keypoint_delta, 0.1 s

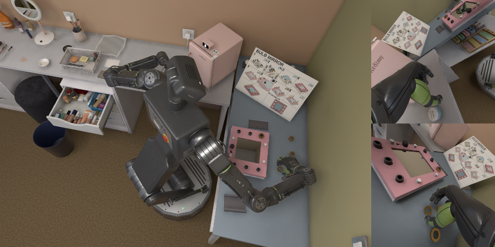R 533 1386 494, -2 100 4, -24 -4 97, 42, tips 15 19 125, 24 75 125, 6 76 125, -10 40 66, -21 39 59. L -29 1303 1020, 0 100 0, -99 0 10, 37, tips 15 -12 124, 15 -82 125, 6 -44 74, -9 -41 66, -21 -39 60. Base. Camera 1441, 0 87 49, 100 0 0

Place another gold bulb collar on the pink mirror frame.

R501509498499500498500501498t500500500i500500500m500500500r500500500l500500499 L500500500500500500500500500t500500500m500500500r500500500l500500500 B500500500
